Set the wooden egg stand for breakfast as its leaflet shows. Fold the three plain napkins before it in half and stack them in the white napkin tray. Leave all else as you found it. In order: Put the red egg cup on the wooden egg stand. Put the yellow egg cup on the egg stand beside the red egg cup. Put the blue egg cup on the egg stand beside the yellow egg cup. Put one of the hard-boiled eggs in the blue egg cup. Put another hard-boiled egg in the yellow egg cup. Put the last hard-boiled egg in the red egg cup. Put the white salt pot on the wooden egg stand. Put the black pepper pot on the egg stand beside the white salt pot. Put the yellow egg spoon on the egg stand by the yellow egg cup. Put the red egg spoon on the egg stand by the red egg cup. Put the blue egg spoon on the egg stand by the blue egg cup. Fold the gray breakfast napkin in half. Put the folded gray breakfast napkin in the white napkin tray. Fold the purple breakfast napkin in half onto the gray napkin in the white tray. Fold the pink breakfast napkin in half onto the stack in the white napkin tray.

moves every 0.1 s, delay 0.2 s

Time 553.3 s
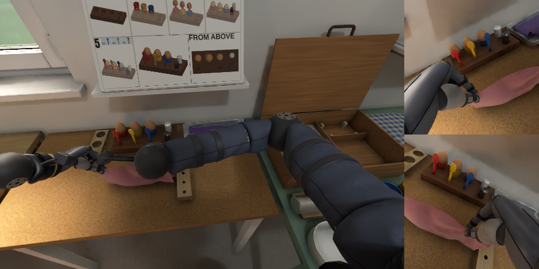C546 R461622335479598503495496600000t515545625i516558627m507545563r490543556l478541551e551577330 L420622333530595506505504400000t516456625i517443627m506455563r490457556l478458551e364556241 E488546

R502488503501500500500 L503488501502499500500
R502490502501500500500 L503489501
R501493501 L502492501e499496501
R501495501e501500500 L501495501e500495501
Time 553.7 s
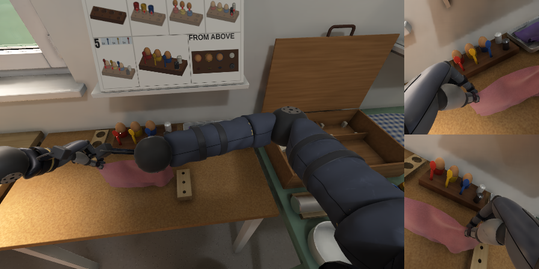C546 R462617336479598504495494600000t515545625i516558627m507545563r490543556l478541551e552574330 L422617334530595508506507400000t516456625i517443627m506455563r490457556l478458551e363555240 E488546

R501497501
R501499500501500500500 L501499500
R500498500 L501498500501500500500
L500499500
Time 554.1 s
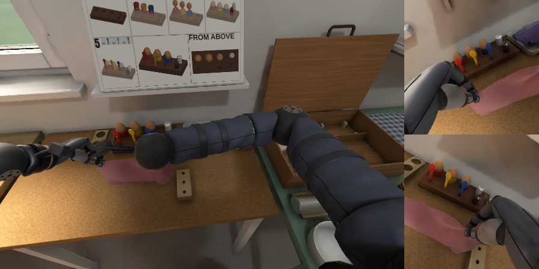C546 R463615336479598505495494600000t515545625i516558627m507545563r490543556l478541551e552574330 L422615334530595508506506400000t516456625i517443627m506455563r490457556l478458551e364554241 E488546

hold
hold
hold
hold
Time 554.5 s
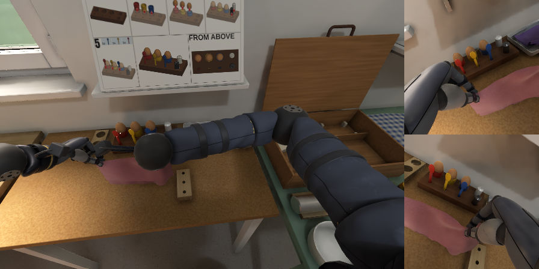C546 R463615336479598505495493600000t515545625i516558627m507545563r490543556l478541551e552574330 L422615334530595509506507400000t516456625i517443627m506455563r490457556l478458551e364554241 E488546

hold
hold
hold
hold
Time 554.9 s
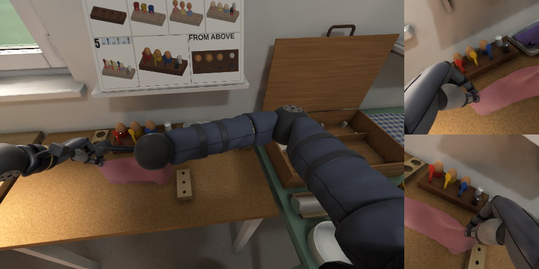C546 R463615336479598505495493600000t515545625i516558627m507545563r490543556l478541551e552574330 L422615334530595509506507400000t516456625i517443627m506455563r490457556l478458551e364554241 E488546

hold
hold
hold
hold
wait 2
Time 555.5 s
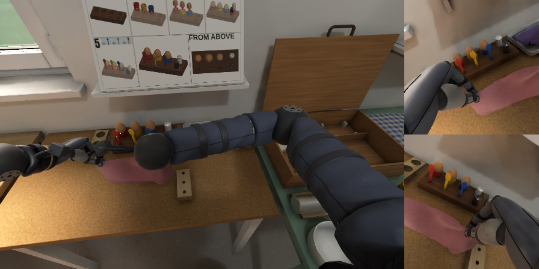C546 R463615336479598505495493600000t515545625i516558627m507545563r490543556l478541551e552574330 L422615334530595509506507400000t516456625i517443627m506455563r490457556l478458551e364554241 E488546

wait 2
R501500500 L501500501
R502500501 L502500501
R503500502 L503499502
R504500503501499500500 L504499503501500500500
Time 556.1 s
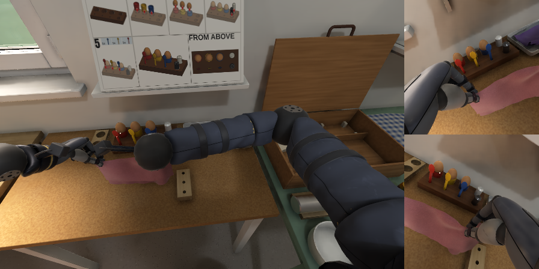C546 R463615336479598505495493600000t515545625i516558627m507545563r490543556l478541551e553574331 L422615334530595509506507400000t516456625i517443627m506455563r490457556l478458551e364554241 E488546

R507499505 L507499504
R510499507501500500500 L510499506502500500500
R513499509502500499500 L513499509
R516499511503499499500 L516499510502499500500
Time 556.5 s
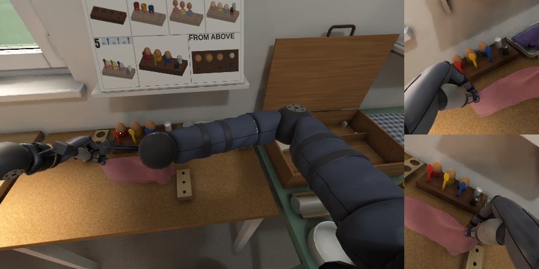C546 R465615338479598506494492600000t515545625i516558627m507545563r490543556l478541551e556573331 L425615336530595510506509401000t516456625i517443627m506455563r490457556l478458551e364555244 E488546

R518499513503499499500 L518499512503499499500
R520499514503499499500 L520499513504500499500
R521498513503499500500 L522498513504500500500
R523498513503499500500 L523499513503499500500
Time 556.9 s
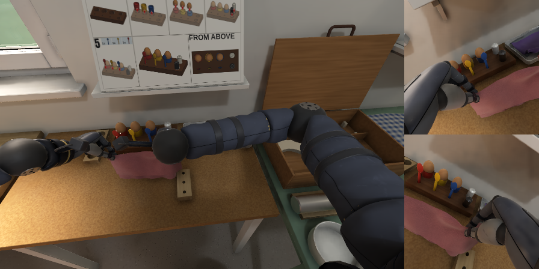C546 R473614344481598510493488599000t515545625i516558627m507545563r490543556l478541551e565571330 L432615341531594514507512401000t516456625i517443627m506455563r490457556l478458551e366556252 E488546

R525499513503499499500 L524499512503499500500e509501524
R525499512503499499500 L525499510503499500500e510502523
R526500510503499500500 L526499509503500500500
R527500509 L528500509503500500500
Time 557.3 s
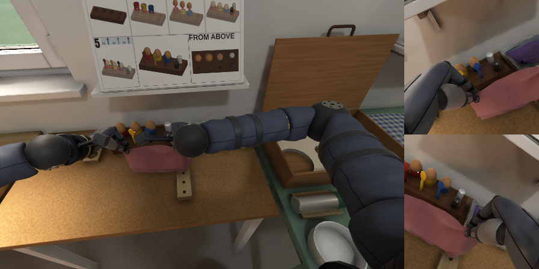C546 R483613350481597515491484598000t515545625i516558627m507545563r490543556l478541551e576569329 L442614346531593519508517402000t516456625i517443627m506455563r490457556l478458551e370557262 E488546

R529501508502500500500 L529501508503499500500
R530500509503499500500 L530500508
R530500508 L529500508502500500500
R529500508502500500500 L529500507503500501500e518504524
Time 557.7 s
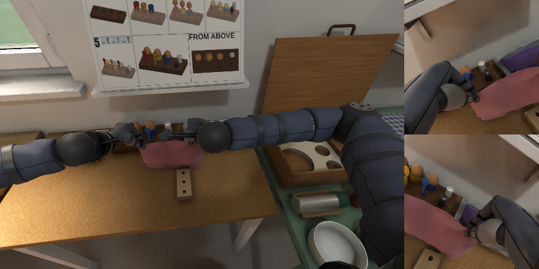C546 R495614354481596518490480597000t515545625i516558627m507545563r490543556l478541551e590568324 L455614350531592522508521403000t516456625i517443627m506455563r490457556l478458551e376561273 E488546

R529500507502500500500 L529501507
R530501508502499501500 L529500507502499500500
R529501508502499501500 L529500507502499500500
R528501508502499500500 L528501507502500500500
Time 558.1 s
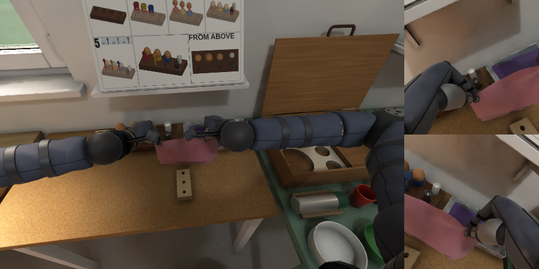C546 R508614357481596521489477597000t515545625i516558627m507545563r490543556l478541551e603567316 L468614354530592525508524403000t516456625i517443627m506455563r490457556l478458551e385564283 E488546

R526501508502499500500 L526501508503500500500e521506518
R525501509502500500500 L525501509503500500500e520502517
R523501510503500500500 L523501510503500500500
R521502511503499501500 L521502510503500500500
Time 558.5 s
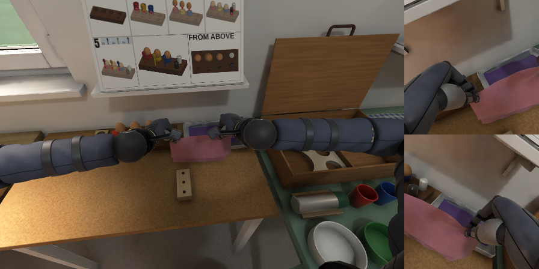C546 R520615361480595524488474596000t515545625i516558627m507545563r490543556l478541551e613566308 L480615358530591529509527404000t516456625i517443627m506455563r490457556l478458551e394566291 E488546

R519502511503499501500 L519502510503500500500
R517502511503500500500 L516502511503500500500
R514502511503500500500 L514502512503500500500
R513502512503499501500 L513502512503500501500
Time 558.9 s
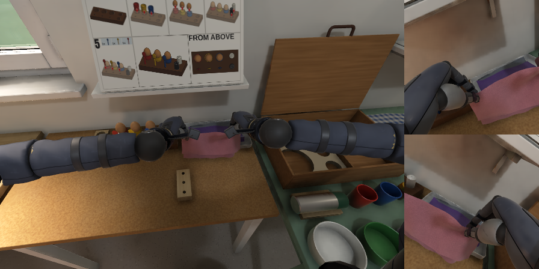C546 R530615366479594528487469594000t515545625i516558627m507545563r490543556l478541551e619565302 L489616362530590532509531405000t516456625i517443627m506455563r490457556l478458551e402570296 E488546

R511502513503499501500 L511502512503500501500
R509501512502500500500 L509502512503500500500e511501506
R506501512502500500500 L506501512503500500500
R503501513503500500500 L502501512502499500500
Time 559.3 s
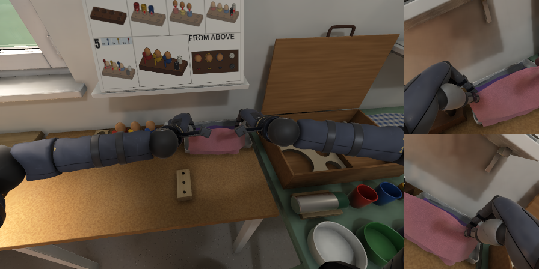C546 R535616372478592531486465593000t515545625i516557627m507545563r490543556l478541551e621565299 L494617368529589536508535407000t516456625i517443627m506455563r490457556l478458551e408571299 E488546

R501501513503500501500 L501501512502500500500
R500501512502500501500 L500500513503500500500
R499501512502500500500e496508503 L499500513
R498500512502500500500e495515502 L499501512502500500500
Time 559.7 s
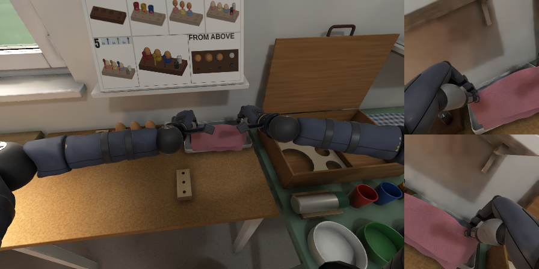C546 R536617378477591534487462592000t515545625i516557627m507545563r490543556l478541551e620566300 L496617374529587539508538408000t516456625i517443627m506455563r490457556l478458551e410572300 E488546

R498501512502500500500e495518501 L498501512503500500500
R498501513503500500500e495520500 L498501512
R498500512503500501500e494519500 L498500512502500500500
R499500512e494517500 L498500512502500500500
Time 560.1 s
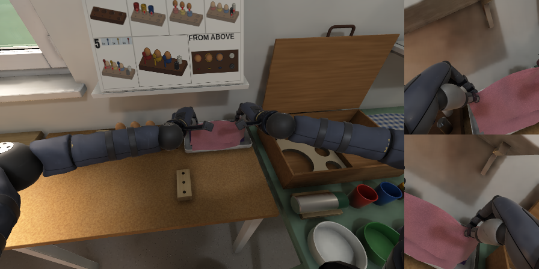C546 R536617383477590537486460590000t515545625i516557627m507545563r490543556l478541551e618573301 L495617379529586542509542409000t516456625i517443627m506455563r490457556l478458551e412573301 E488546

R498500511502500500500e494515501 L498501511502500500500
R498501509502500500500e495514500 L498501509502500500500
R499501508e495513500 L499500507
R500500506501501500500e496509500 L499499506501500500500
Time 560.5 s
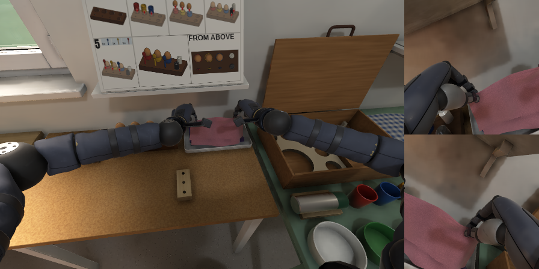C546 R535617388477589540487457589000t515545625i516557627m507545563r490543556l478541551e615580301 L494618385529585544508544411000t516456625i517443627m506455563r490457556l478458551e413573301 E488546

R499500504e497507500 L500499505
R499500503501500500500e498505500 L499500503
Re499503499 L499500501501500500500
R500499501 L499500501
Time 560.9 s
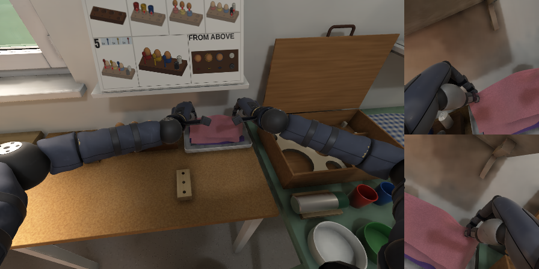C546 R535618391477588541487456589000t515545625i516557627m507545563r490543556l478541551e614583301 L494617387529584545508545411000t516456625i517443627m506455563r490457556l478458551e414573302 E488546

hold
hold
hold
hold
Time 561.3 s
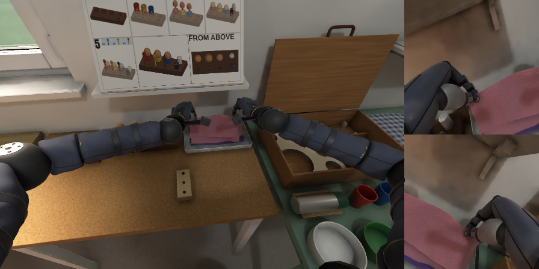C546 R535618392477588541487455589000t515545625i516557627m507545563r490543556l478541551e614584301 L494618388529584546508546411000t516456625i517443627m506455563r490457556l478458551e414574302 E488546

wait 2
R500499499 L500499499
R500499498 L500499498
R500498496 L500498496
R501498494 L501497494499500500500
R502497493499500500500 L501497493
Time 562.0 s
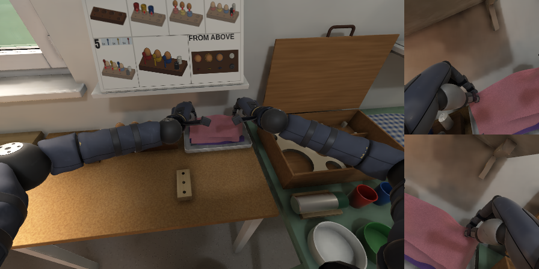C546 R535618391477588541487455589000t515545625i516557627m507545563r490543556l478541551e614584300 L494618387529584546508546411000t516456625i517443627m506455563r490457556l478458551e414574301 E488546

R502496491 L502496491499500500500
R502495488499500500500 L503496488498500500500
R502496487498501500500 L503496486498500500500e496493500
R503497486497501499500 L503496485497500500500
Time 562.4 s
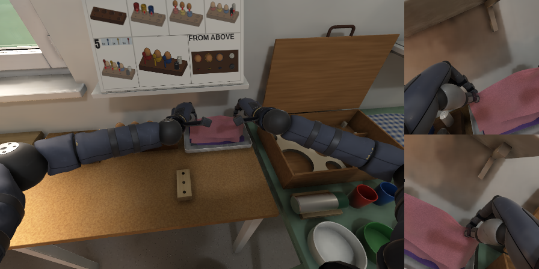C546 R535616387477589540487456589000t515545625i516557627m507545563r490543556l478541551e616582299 L495616383529585545508544411000t516456625i517443627m506455563r490457556l478458551e413573301 E488546

R503498484497501499500 L503497485497500500500
R504498483496501500500 L504497484496500500500
R504499483496501500500 L505498482496500500500
R504499483496501499500 L505497482496500500500
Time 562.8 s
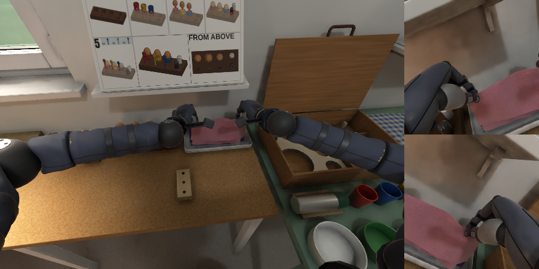C546 R537615380478590537488460591000t515545625i516557627m507545563r490543556l478541551e619580296 L496614377529587541508540409000t516456625i517443627m506455563r490457556l478458551e411570301 E488546

R504500483495502499500 L505498483496500500500
R504500483495502500500 L505497484496500500500e500494501
R505500484496501501500 L505497484495500500500e501492502
R505500485496501501500 L505496485495499501500
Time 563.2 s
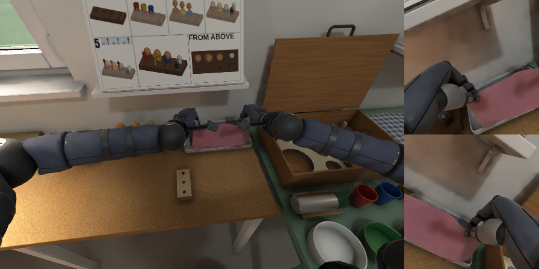C546 R539615373479593531490466594000t515545625i516557627m507545563r490543556l478541551e622577293 L498614369529589536509535407000t516456625i517443627m506455563r490457556l478458551e411569301 E488546

R505501487496502501500 L506496487496499501500
R505502488496502501500 L507495488496500502500
R505502489496502501500 L506495489496500503500
R505501490496502502500 L506495490496499503500
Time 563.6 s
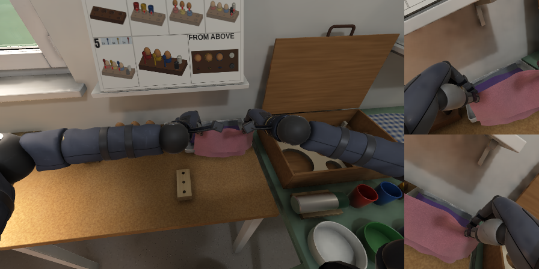C546 R541615366478594526493472596000t515545625i516557627m507545563r490543556l478541551e625575290 L501612362528591530509528405000t516456625i517443627m506455563r490457556l478458551e412567302 E488546

R505502490496502502500 L506496490496499502500
R505502491496502502500 L506496491496499502500
R504502492496501502500 L505496493497500502500
R503502493497501502500 L504496494497500502500e506492503
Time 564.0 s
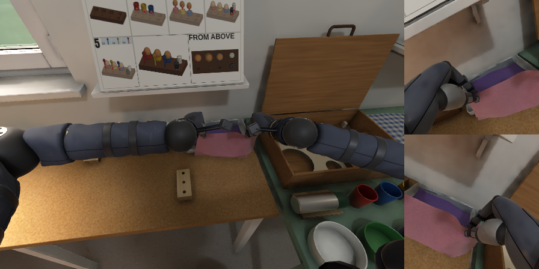C546 R543616361477595521497477597000t515545625i516558627m507545563r490543556l478541551e627573288 L503610358524594525509523403000t516456625i517443627m506455563r490457556l478458551e415564304 E488546

R502502495 L503497495e504492502
R502501497499501501500 L502498497499499501500e505496502
R501500498 L501499498
L501499499499500501500
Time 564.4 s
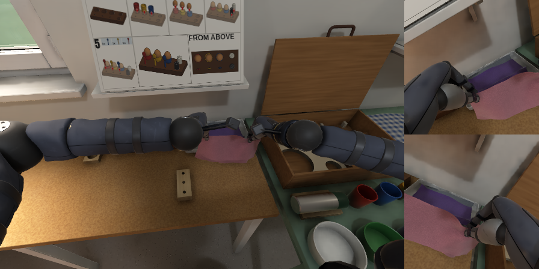C546 R544617359475595518499481598000t515545625i516558627m507545563r490543556l478541551e628572286 L505609355521595521509520402000t516456625i517443627m506455563r490457556l478458551e417562305 E488546

hold
hold
hold
hold
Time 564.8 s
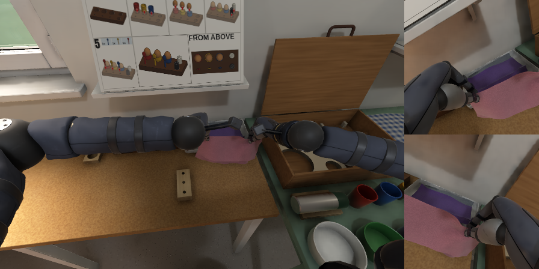C546 R544617358474595518500481598000t515545625i516558627m507545563r490543556l478541551e628571286 L505609355520596520509519402000t516456625i517443627m506455563r490457556l478458551e418562305 E488546

hold
hold
hold
hold
hold
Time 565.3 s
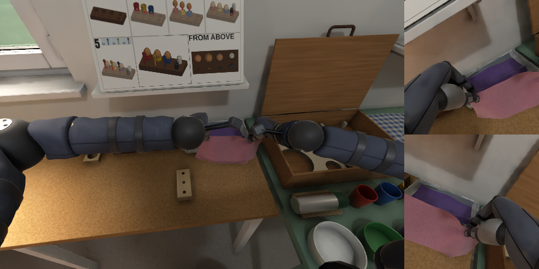C546 R544617358474595518500481598000t515545625i516558627m507545563r490543556l478541551e628571286 L505609355520596521509519402000t516456625i517443627m506455563r490457556l478458551e418562305 E488546

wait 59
L499501500
R500501500 L499501500500500499500
R500502500 L499502500
R499503501 L499503501
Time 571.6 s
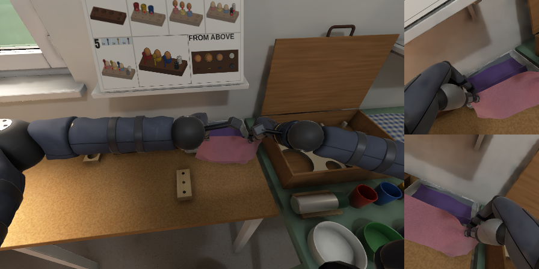C546 R544617359474595518500481598000t515545625i516558627m507545563r490543556l478541551e628571286 L505609355521596521509519402000t516456625i517443627m506455563r490457556l478458551e417562305 E488546

R499504502500500499500 L499506502
R498505502 L498508502
R498507502 L497509502500500499500
R497507503500500499500 L496509503
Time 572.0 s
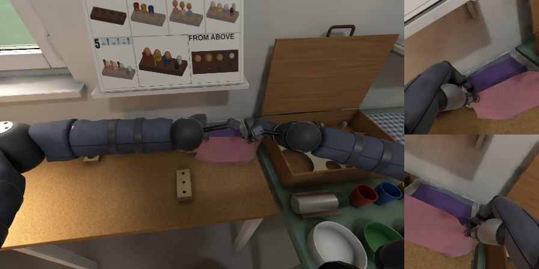C546 R544619359475595518499481598000t515545625i516558627m507545563r490543556l478541551e627572287 L504611355521596520509519402000t516456625i517443627m506455563r490457556l478458551e417564305 E488546

R496506505 L496509505501500499500
R496506506500500499500 L496510506501501498500
R496506507501500499500 L495510506
R496505507501499499500 L494509507501500498500
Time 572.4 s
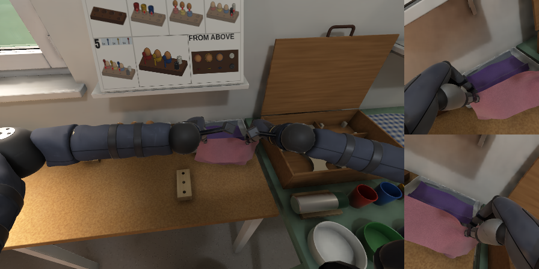C546 R543622361476595518499481598000t515545625i516558627m507545563r490543556l478541551e625575289 L503616357523595521509519402000t516456625i517443627m506455563r490457556l478458551e415567303 E488546

R495505507501499499500 L494509508501500498500
R495505508501499499500 L494508508501500498500
R495504509500499498500 L495508509e496502498
R495504510501499498500 L495508509501500499500e498501499
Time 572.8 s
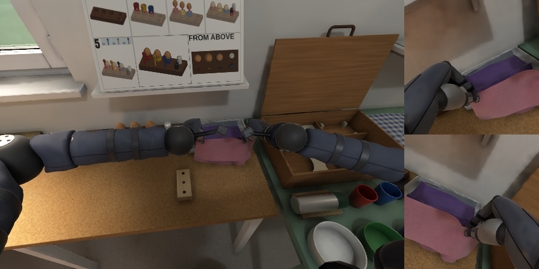C546 R541624365477596519497480598000t515545625i516558627m507545563r490543556l478541551e623578291 L500620361526594522509520403000t516456625i517443627m506455563r490457556l478458551e413570302 E488546

R495503511 L495507510501501498500
R496502511501499499500 L495506512501501498500
R496501512501499499500 L495505513502500499500
R495502513502499499500 L495505513502500499500
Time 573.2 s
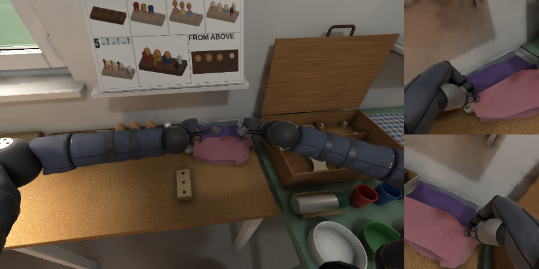C546 R539626370479596520495479598000t515545625i516558627m507545563r490543556l478541551e620581295 L498623366528593523509521403000t516456625i517443627m506455563r490457556l478458551e412571301 E488546

R496502514502499499500 L495504513
R496501513 L495504513501500499500
R497500513502499499500 L496503513502500499500
R497500513 L497503513502500499500
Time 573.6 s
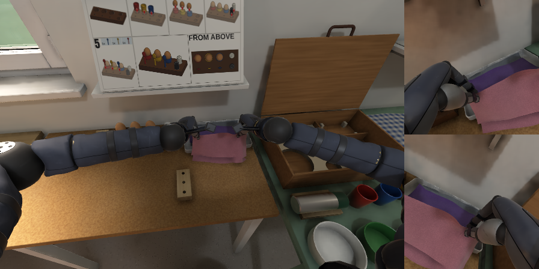C546 R537627375480596521494477597000t515545625i516558627m507545563r490543556l478541551e617583298 L496625372529592525509523403000t516456625i517443627m506455563r490457556l478458551e412573301 E488546

R497500513 L498502513e504499502
R497500513501499500500 L497501513502500500500e503497502
R498499513502499500500 L497500513
R499499512 L498501512501500500500
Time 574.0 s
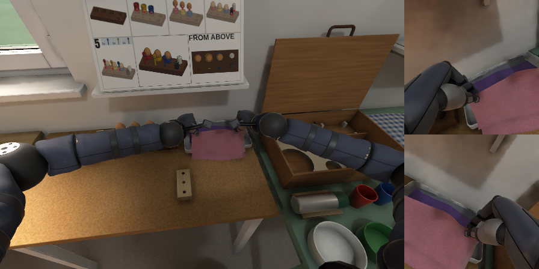C546 R536627382481596523492476597000t515545625i516558627m507545563r490543556l478541551e614584301 L495626378530591527509526404000t516456625i517443627m506455563r490457556l478458551e413573301 E488546

R498499510501500500500 L499500511501500500500
R498500509501500500500 L499500509501500500500
R499500507 L499500507
R500499505501499500500 L499500505501500500500
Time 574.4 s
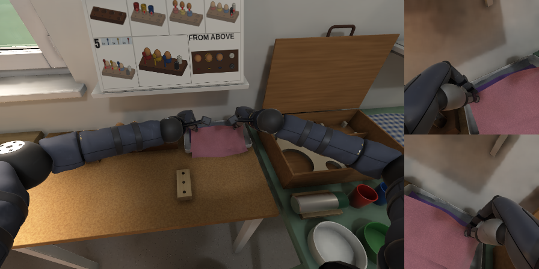C546 R535626386481595524492474596000t515545625i516558627m507545563r490543556l478541551e612585303 L494626383530591528509527404000t516456625i517443627m506455563r490457556l478458551e415573302 E488546

R499499503 L499500503
hold
hold
L500500500
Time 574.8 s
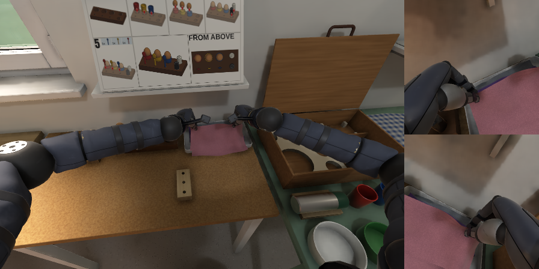C546 R535626388481595525491473596000t515545625i516558627m507545563r490543556l478541551e611585303 L494626384530591529509528404000t516456625i517443627m506455563r490457556l478458551e416573302 E488546

hold
hold
hold
hold
hold
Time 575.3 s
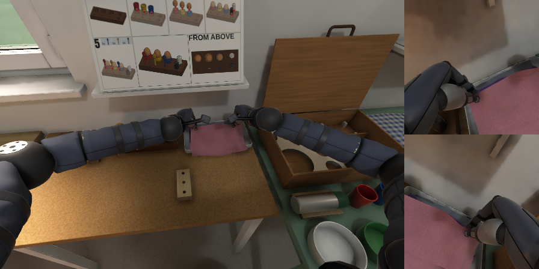C546 R535626388481595525491473596000t515545625i516558627m507545563r490543556l478541551e611585303 L494626384530591529509528404000t516456625i517443627m506455563r490457556l478458551e416574302 E488546

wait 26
R500499501 L500499501
R500499502501500500500 L500498502501500500500
R499498504 L500498503
R499498505502499501500 L499498505502500500500
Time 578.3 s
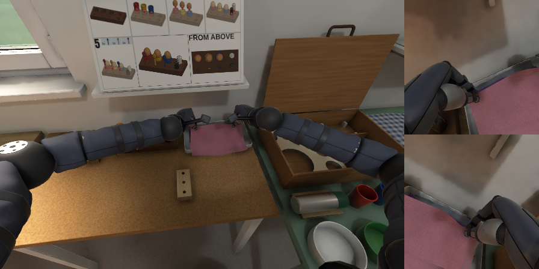C546 R535626389481595525491472596000t515545625i516558627m507545563r490543556l478541551e611585303 L494626385530591530509528404000t516456625i517443627m506455563r490457556l478458551e416573302 E488546

R499496507503498501500 L499496507503500500500
R500496508503499500500 L498496508503500500500
R499495509503499500500 L498495509503500500500
R499496509504498500500 L498495510504500500500
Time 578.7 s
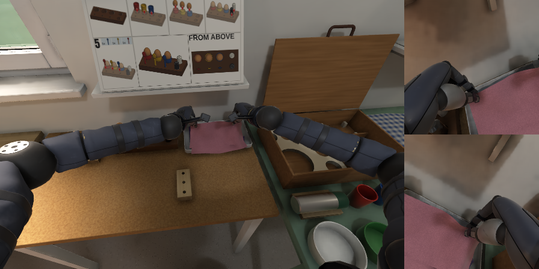C546 R534625392479594528489469594000t515545625i516557627m507545563r490543556l478541551e610585304 L494624388530590533509532406000t516456625i517443627m506455563r490457556l478458551e417574303 E488546

R498496509504498501500 L498496510504500500500
R499497509503498501500 L499496509503500501500e504497502
R499496508503498501500 L499496508503499501500e504497502
R499497507503499500500 L499496508503500500500
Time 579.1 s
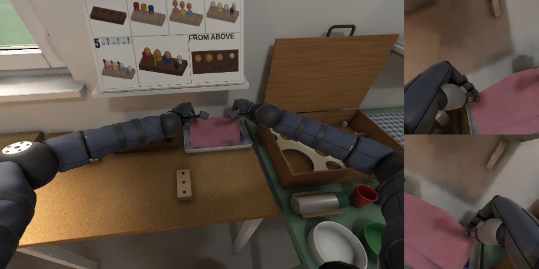C546 R534623396478592532487464592000t515545625i516557627m507545563r490543556l478541551e609585305 L493623392529588537508536407000t516456625i517443627m506455563r490457556l478458551e418574303 E488546

R499497506503499500500 L499498506503500500500
R499498504 L499498505
R499498503502500500500 L499499503501500500500
L500498502501500500500
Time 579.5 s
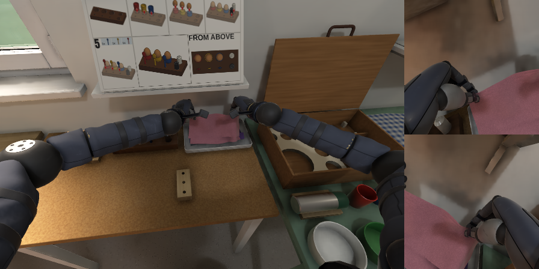C546 R533622399477591535485461591000t515545625i516557627m507545563r490543556l478541551e609585305 L493622395529587541509540409000t516456625i517443627m506455563r490457556l478458551e419574303 E488546

R500500501
hold
L499500500
hold
hold
